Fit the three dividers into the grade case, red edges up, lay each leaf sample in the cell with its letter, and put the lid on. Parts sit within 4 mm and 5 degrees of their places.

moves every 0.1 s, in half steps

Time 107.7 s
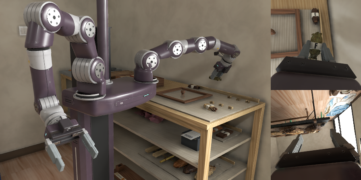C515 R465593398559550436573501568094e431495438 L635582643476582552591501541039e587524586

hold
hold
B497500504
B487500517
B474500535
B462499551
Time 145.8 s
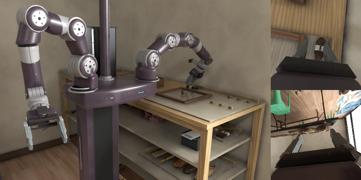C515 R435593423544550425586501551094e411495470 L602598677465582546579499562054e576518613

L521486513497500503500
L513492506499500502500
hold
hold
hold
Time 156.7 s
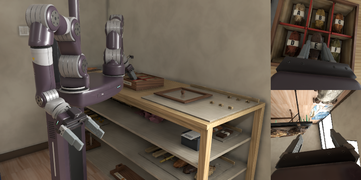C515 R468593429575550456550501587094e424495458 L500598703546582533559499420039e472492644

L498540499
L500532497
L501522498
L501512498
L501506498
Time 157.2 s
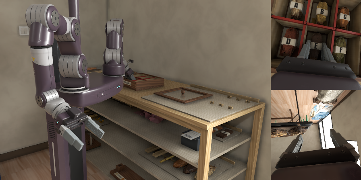C515 R468593429575550456550501587094e424495458 L500605702546582534560499420039e472498647

hold
hold
L500500500499500502510
L500500500499500502508
L501500498500500500500
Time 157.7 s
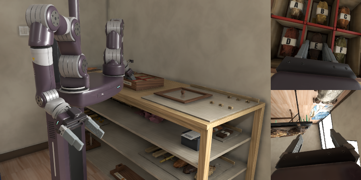C515 R468593429575550456550501587094e424495458 L500605702546582533560499420047e472498647

L501498498
L500492500
L500486500
L501472498
L501454498
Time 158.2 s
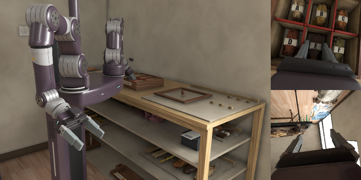C515 R468593429575550456550501587094e424495458 L500601702546582534560499420047e472496646

L507440495500502500500
L515432486501506498500
L531434474503512497500
L548446460504518493500
L566464446504524490503
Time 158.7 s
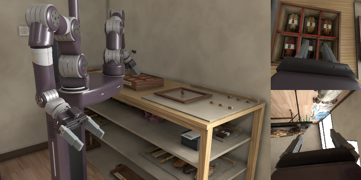C515 R468593429575550456550501587094e424495458 L507586696552579531552500415048e473485637

L581482432506528487500
L590492422505532486500
L592496419506536484500
L592498419506536484500
L592500419503534484500
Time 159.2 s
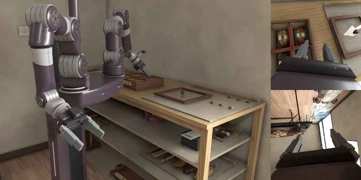C515 R468593429575550456550501587094e424495458 L530584677568571518526500403050e479485630

L592498416502532483504
L592498416500532484500
L591498418502530486500
L589498416501526487500
L588500418499520492500
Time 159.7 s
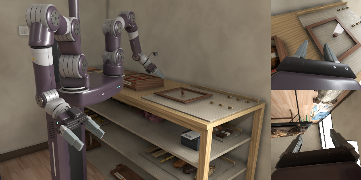C515 R468593429575550456550501587094e424495458 L553584656578562501502500400054e488488626

L587500419500514494500
L587500422500506500500
L584500425499498504500
L578504433499490510500
L567510442499482513500
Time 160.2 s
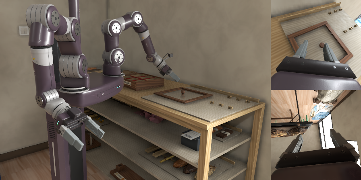C515 R468593429575550456550501587094e424495458 L575585638575566502503500400054e499489616

L552518453499482513500
L537524464499484510500
L524526476499488507500
L512526486499494504500
L504520495
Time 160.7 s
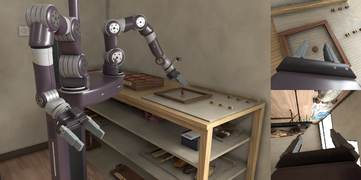C515 R468593429575550456550501587094e424495458 L582591631569571509513500401054e504494610

L500514500
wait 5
L499500502
hold
hold
hold
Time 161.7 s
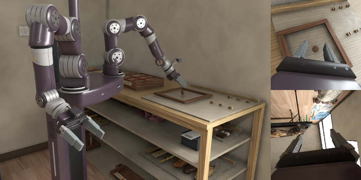C515 R468593429575550456550501587094e424495458 L582593631570571509513500401054e505495610

L500506500500498500500
L501514498
L504526495500498500500
L504534495498498499500
L503540497
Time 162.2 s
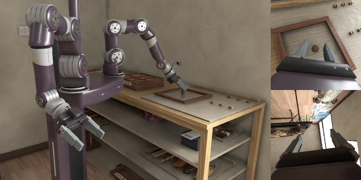C515 R468593429575550456550501587094e424495458 L583599630570571510515499401054e506499610

L501538498
L500528500
L498516499
L500504500
hold
L499500502
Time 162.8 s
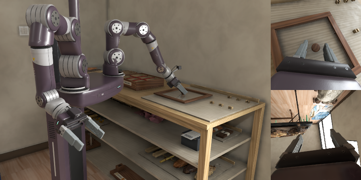C515 R468593429575550456550501587094e424495458 L583604630570571510515499401054e509504611

L499500502500500500460
L500500500500500500460
L500498500500500500460
L500498500500500500490
L500498500500500500490
L500498500500500500490
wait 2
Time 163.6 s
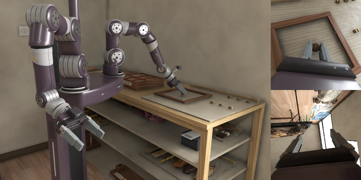C515 R468593429575550456550501587094e424495458 L583604630569571510515499401027e509504611

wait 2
L499490502
L499480502
L499462502
L499444502
L497426503501498498500
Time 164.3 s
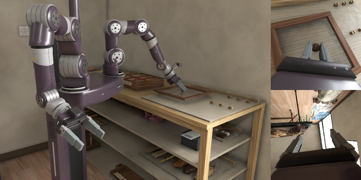C515 R468593429575550456550501587094e424495458 L583598630569571510515499401027e506499610

L496414505500496500500
L491414516500492503500
L485424529500488506500
L475436544498482509500
L467450556496476510500
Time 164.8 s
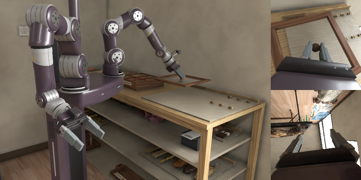C515 R468593429575550456550501587094e424495458 L579578635565574516524500403027e500484608

L459462568497470513500
L454472574497466513500
L450476576495464512500
L447480576496462510500
L444482576496462507500
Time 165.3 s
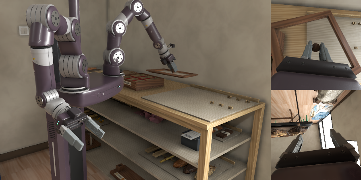C515 R468593429575550456550501587094e424495458 L567572653550581529551499414027e499473612

L443484575496462507500
L440488575496462505500
L440492575497462503500
L438492576499460502500
L435494574502460501500
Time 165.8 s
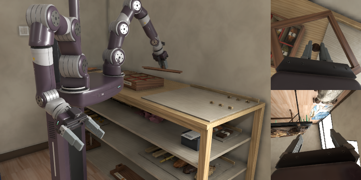C515 R468593429575550456550501587094e424495458 L552570672535584541577499436027e496471617

L434498572503462500500
L432500571504462498500
L431504570507462498500
L432506568507462498500
L431510567510462498500
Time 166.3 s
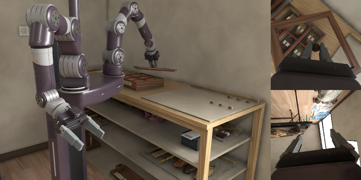C515 R468593429575550456550501587094e424495458 L535571690520582553594500466027e492475621

L429512566511462496500
L428514564514464496500
L427516561514464496500
L434520554515468498500
L441524546514472499500
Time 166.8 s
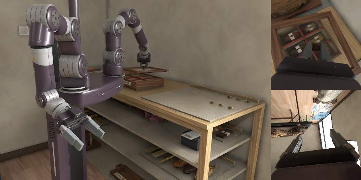C515 R468593429575550456550501587094e424495458 L518577706503576565600499497027e490486625

L454526534511478499500
L466530523507486498500
L481526513506492500500
Re498500499 L492522503e499530502
L498514499
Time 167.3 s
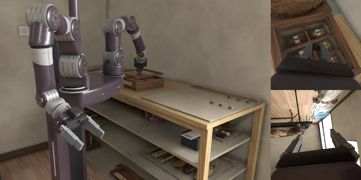C515 R468593429575550456550501587094e424495458 L510584712495571570600498509027e489495628

L498506499
L500498500
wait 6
L500496497
hold
hold
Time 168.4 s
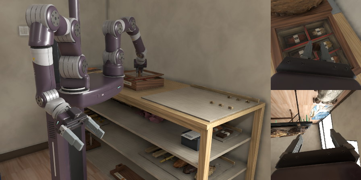C515 R468593429575550456550501587094e424495458 L510585712495571570600498509027e489496628

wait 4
L500500500500498500500
L502504501
L502508501499498502500
L502508501499496502500
L502508501499496502500
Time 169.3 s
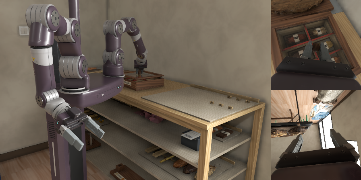C515 R468593429575550456550501587094e424495458 L510587713493572569599499511027e490497629

L501510498
L500508497
L500508497
L500508497
L500510497
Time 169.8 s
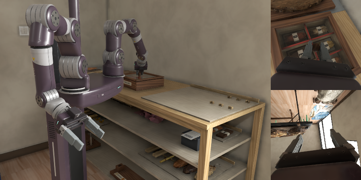C515 R468593429575550456550501587094e424495458 L510590713492572569599499512027e491499631

L500508500
L500504500
hold
hold
L500498500500500500500
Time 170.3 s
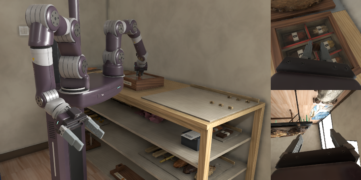C515 R468593429575550456550501587094e424495458 L510591713492572569599499512027e491500631

hold
hold
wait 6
L500498500500500500523
hold
hold
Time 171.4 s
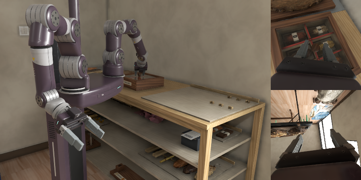C515 R468593429575550456550501587094e424495458 L510591713492572569599499512050e491500631

hold
L500498497
L501490493
L502474486
L503452476500500500503
L502436467500500500511
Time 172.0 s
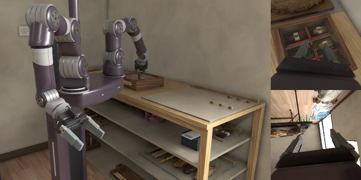C515 R468593429575550456550501587094e424495458 L511586710492572569599499512053e490496627

L505426461
L506420454499500502516
L505414451
L507416450497500500513
L505422451
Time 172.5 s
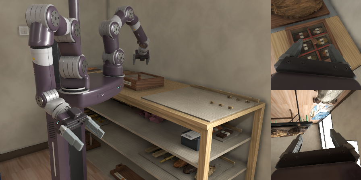C515 R468593429575550456550501587094e424495458 L512565698492572569599499512090e485481614

L504436459499498502504
L502456473
L502478486
L501492496
hold
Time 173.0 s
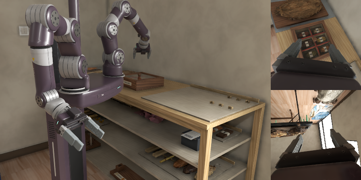C515 R468593429575550456550501587094e424495458 L513555692492572569599500512094e481475607

hold
hold
hold
hold
hold
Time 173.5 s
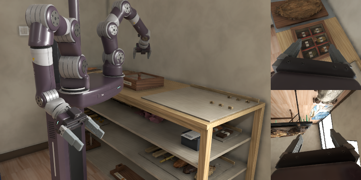C515 R468593429575550456550501587094e424495458 L513555692491572569599500513094e481475608

hold
hold
hold
hold
hold
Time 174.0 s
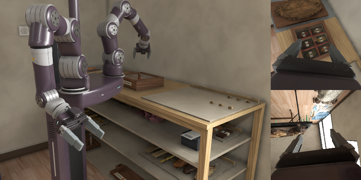C515 R468593429575550456550501587094e424495458 L513555692491572569599500513094e481475608

done
